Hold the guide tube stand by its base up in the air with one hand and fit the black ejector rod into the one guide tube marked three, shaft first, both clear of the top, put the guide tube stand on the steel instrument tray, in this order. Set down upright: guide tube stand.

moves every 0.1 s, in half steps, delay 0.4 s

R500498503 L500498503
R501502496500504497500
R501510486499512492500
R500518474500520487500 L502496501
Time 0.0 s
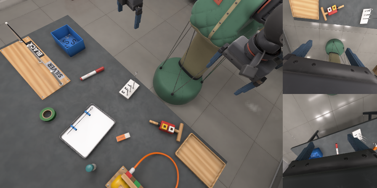C565 R503619394500600500562500422110e467581513 L581596310500600500438500578110e698559266

R499522466501526483500
R500526459501530480500
R500528459499530479500
R500528459499530479500
R500526459499530479500
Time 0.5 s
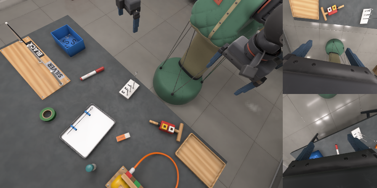C565 R503622390507600500554497416110e467583511 L581596310500600500438500578110e698559266

R498526458499532479500e497528469
R498526458499532479500e496528473
R498526458499532479500e497526475
R498528458501530480500
R497526456499530479500
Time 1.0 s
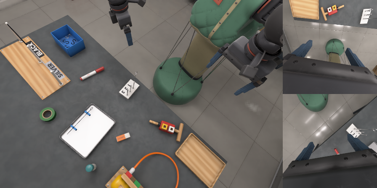C565 R503629378525597496528489405110e466590504 L581596310500600500438500578110e698559266

R497524456498530480500
R498526458499532479500
R498524458499530479500
R498526458499530479500
R497524456499530482500
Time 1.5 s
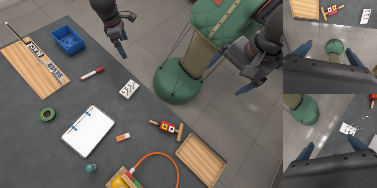C565 R502637366541590488498487401110e465596499 L581596309500600500438500578110e698560266

R497526456501532480500
R495524455499532479500
R495526455499530479500
R497524456498530480500
R503534458498526483500e505532478
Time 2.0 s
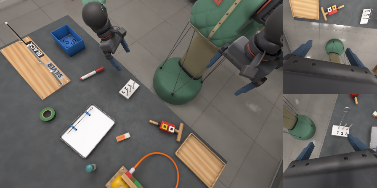C565 R501644354552582475469491405110e465604495 L581596309500600500438500578110e698560266

R510548465500520487500
R520558469499512492500
R523558478
R521544486
R515528494
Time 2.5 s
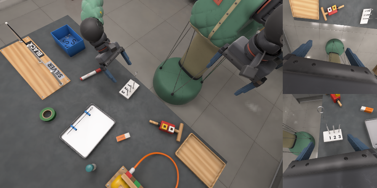C565 R501652342557572461445499416110e466612491 L581596309500600500438500578110e698559266

R508514499
hold
hold
hold
hold
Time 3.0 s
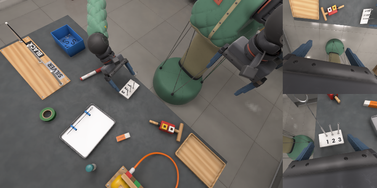C565 R505664338558571459442500419110e467619487 L581596309500600500438500578110e698559266

hold
R500494503
hold
hold
hold
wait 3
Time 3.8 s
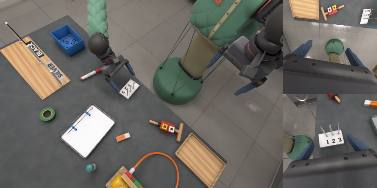C565 R506664337558571459442500419110e468620487 L581596309500600500438500578110e698559266

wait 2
R508506499
R515516494500502500500
R519526489
R520528488
R519528489
R516524493 L496500505500500500495
R515520494 L478508505499498502500
R512514494e502506481 L455520502497496503487
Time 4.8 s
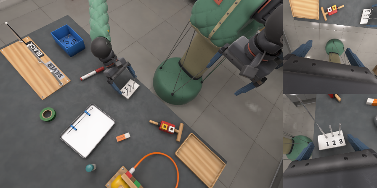C565 R508669336557571459441500419110e468621485 L581596309500600500438500578110e698559266

R508510496e501502483 L428534501496496502500
R504504498e503508487 L412542498495494503492
L402546498495494503500
R500498503500500500460 L405544500495494506491
R502496501500500500460 L405546500495494506500e405506500
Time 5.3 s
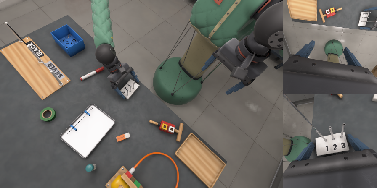C565 R512675333557571459441500419110e469624482 L575599309499600499436500577096e693559265

R503496503499500502460 L408544500495494506492e408506503
L406544499496494505500e404510504
R500496503500500500490 L404544497496494505491e401514508
R500496503500500500490 L403546499495494506500e402518510
R500494503500500500490 L402546498495494506491e402520513
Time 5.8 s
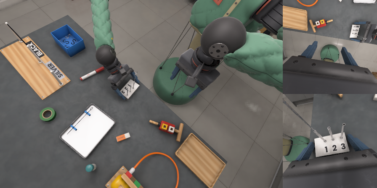C565 R513675332557571459441500419100e469624481 L550612308496600495432501574071e672558264

R500480503 L403546499495494506500e402522516
R499462502 L406544499495494506492e401524520
R491446505500504500500 L407544497495494506500e404526523
R477440512500510500500 L407544497495494506491
R454442525500518500500 L404546497495494506500
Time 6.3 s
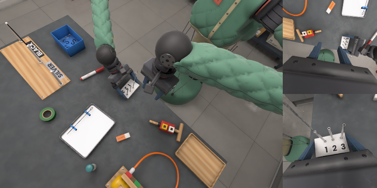C565 R512675333557571459441500419099e469624481 L524624307494599492428501570053e649561267

R434452537500524500500 L404544497495492506492
R416454543498528499500e495472563 L403544496495492506500
R415456545498530499500e498474563 L404544497495494506491
R415458545500532500500 L409544495493494505500
R416460543500532503500 L409544495495494506492
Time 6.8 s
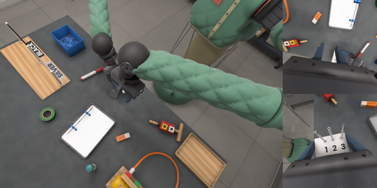C565 R505663336553571454434500425099e467618486 L500637306490599488425501566028e627565272

R427464536500526503500 L410546494495494506500
R443470529500520500500 L413548494496494505500
R464478519500514500500 L440550495496496505500
R478486511500510500500 L471546497
R495490503 L494536498
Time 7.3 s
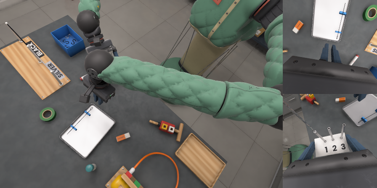C565 R483653347538571441416500445099e467610505 L475650305488598483421501561011e605573281

L500522500499500502503
R503494500 L503508497
hold
L503498500500500500496
hold
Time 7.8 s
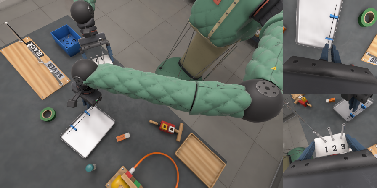C565 R475649351533571437411500454099e467607512 L463662304486597481419500559011e594581288

R503496500
L503496500
hold
hold
hold
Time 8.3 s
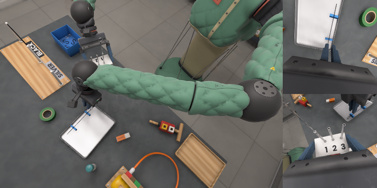C565 R475649351533571437411500453099e467607512 L463663304486597480419501559009e593582288

L503496500
R506496499 L506494499
hold
hold
R503496500
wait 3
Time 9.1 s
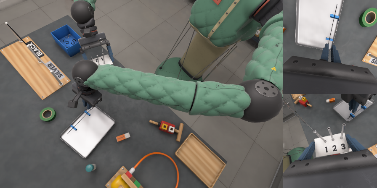C565 R476649351533571437411500453099e467607512 L464662304486597480419501559009e593582288

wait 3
L507508501502500501500
L510522500
L512534502e489526507
L510540503
L509536502
L506528502
L503518500
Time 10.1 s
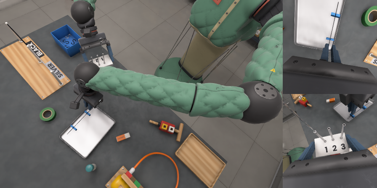C565 R476649351533571437411500453099e467607512 L465666304486597481419500559009e594583288

L503514500
L503508500
L503504500
L502500501
hold
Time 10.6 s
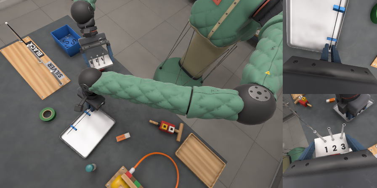C565 R476649351533571437412500453099e467608512 L466674304486597481419500559009e594587288

L502496501502500501490
hold
hold
hold
hold
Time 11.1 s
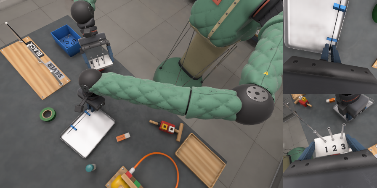C565 R476649351533571437412500453099e467608512 L465676305486597481419500559009e593588288

hold
L503478500
L504456501
L506436505504498498500
L508430512512496494500
L511428519522494489500
L513434526530492488500
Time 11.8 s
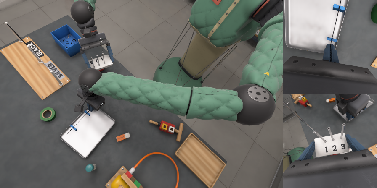C565 R476649351533571437411500453099e467608512 L465673304486597482419499559001e594587288

L515440530534492486500
L515440530534492486500
L515436533535492485500
L516436531535492485500
L516436531535492485500
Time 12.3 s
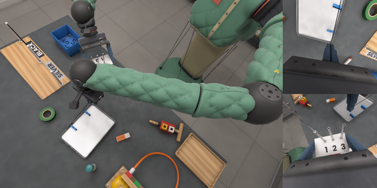C565 R476649351533571437411500453099e467608512 L467657309493600498416495555001e595582287

L516434531535490485500e480510515
L515434533535490485500
L513434531534492486500
L513436531534492486500
L515434530534492486500
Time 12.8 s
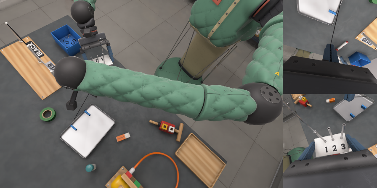C565 R476649351533571437411500453099e467608512 L470641317505596528412491546001e595584287

L515432530535492485500
L513430531535492485500
L513432531535492485500
L513430531535492485500e483518515
L513432528535492485500
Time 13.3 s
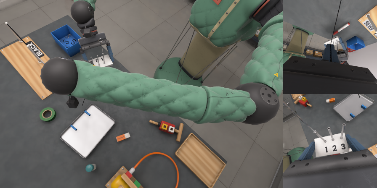C565 R476649351533571437411500453099e467607512 L473624325513581557407490536001e594585288

L513430528535492485500
L513432528535490485500
L511430527534490486500
L511430527534492486500
L509438528533492488500e488524508
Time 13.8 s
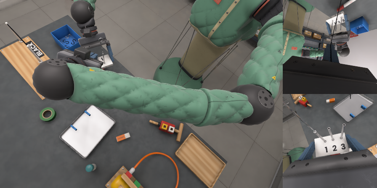C565 R476649351533571437411500453099e467607512 L476607333517558580404493526001e593588288

L502452532527494489500
L495474537519496492500
L490494538511498496500
L490508535
L491510527
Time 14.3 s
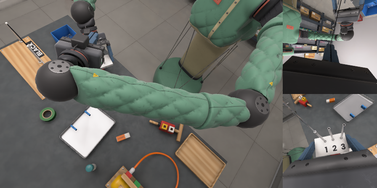C565 R476649351533571437411500453099e467607512 L477591340516531594401498517001e595593287

L496506517
L498502509
L501500506
R503496500
hold
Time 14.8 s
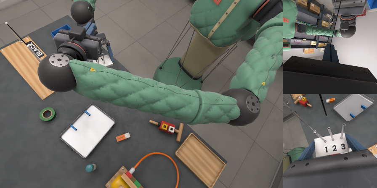C565 R476649351533571437412500453099e467607512 L474591348516524596401500516001e592597289

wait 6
L498498499
L491500498
L484500497
L481500498
L483500496
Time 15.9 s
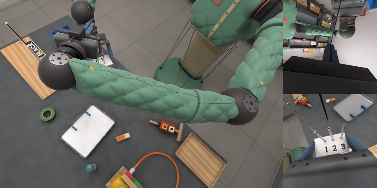C565 R476649351533571437411500453099e467607512 L474592350515524596401500516001e591597289

L487502497
L494502498
L500500500
hold
hold
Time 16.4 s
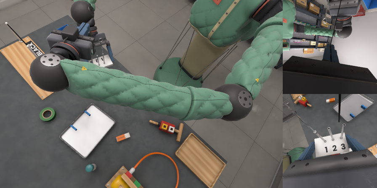C565 R476649351533571437412500453099e467607512 L469592349516524596401500516001e587597293

hold
L503498500
hold
hold
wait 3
L504498501
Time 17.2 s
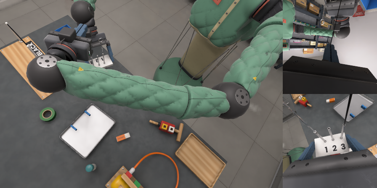C565 R476649351533571437411500453099e467607512 L468593348515524596401500516001e586597294

L504500501
L504502501
L504502498
L504502498
L504502501
L504502501
L504500501
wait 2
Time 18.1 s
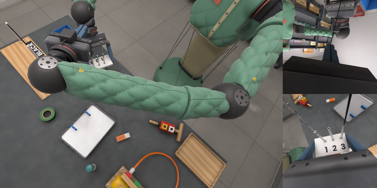C565 R476649351533571437411500453099e467607512 L468594348515524596401500516001e586598294

hold
L503506500
L503514500e485508516
L503524500
L504528501
L504534501
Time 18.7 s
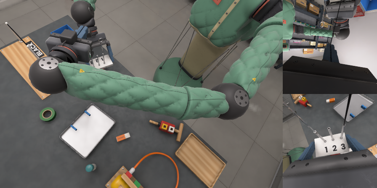C565 R476649351533571437412500453099e467607512 L468595348515524596401500516001e586598294

L503532500
L503532500
L504532501
L504528501
L504522501
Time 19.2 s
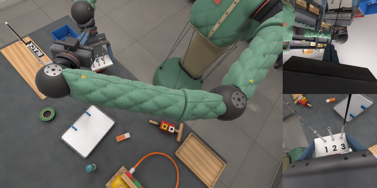C565 R476649351533571437411500453099e467607512 L468603348515524596401500516001e586601294

L503516500
L503508500
L504502501
L504498501500500500513
hold
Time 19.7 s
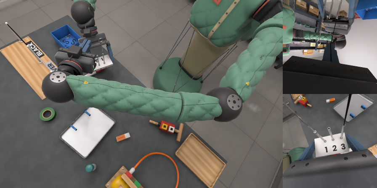C565 R476649351533571437411500453099e467607512 L468611348515524596401500516001e587606294

hold
hold
hold
hold
L501490486
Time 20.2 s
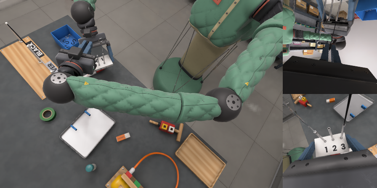C565 R476649351533571437411500453099e467607512 L468612349516524596401500516015e587606294

L500482469
L501470452e481480518
R503496497 L506460445500500500509
R502498476 L526446449
R502502447500498500500e493510432 L547436458500500500515
R501508419500496500500e491512403 L564428459
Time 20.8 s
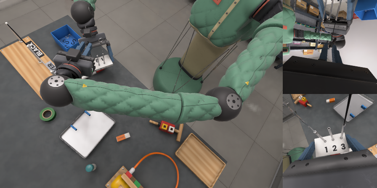C565 R476649351533571437411500453099e467607512 L467610344516524596401500516014e586606294

R500510402499496502500 L567426462500500500505
R499512396499496502500 L559436471
R497510395499496502500 L548444479
R497510395500496500500 L533462488e509490495
R496510397500496500500 L521478494e499492502
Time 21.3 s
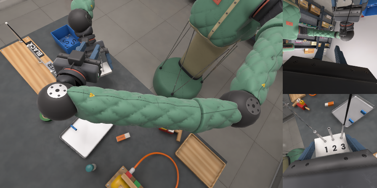C565 R475651338535571438413500452099e466608501 L477595332515524596401500516038e593598288

R497510395499496502500 L513488497
R499512393499496502500 L507494498502500501503
R497508395500496503500
R499510396502496501500 L503496503
R499514406499498502500
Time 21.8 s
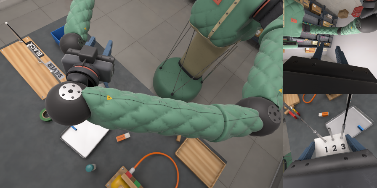C565 R474655311537570440415501448099e467611474 L485585328515524596401501516038e602594281

R500522420499498502500 L504496501
R499530450
R499536482
R497530500
R500516503 L499496507
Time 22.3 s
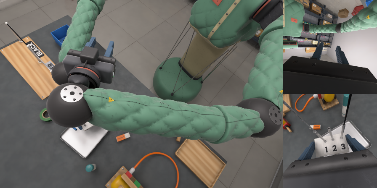C565 R473659285539571441417500444099e475615445 L486585328515523596401500516041e603594281

R502504501
R503498503 L502498504
hold
L502498501
hold
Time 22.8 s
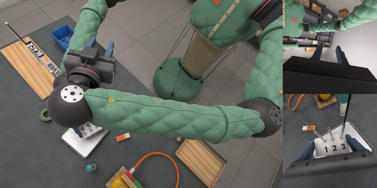C565 R473667280539571441417500444099e479619437 L486585328515523596401500516041e603594281

hold
R499496504
L501496506
R499494504
hold
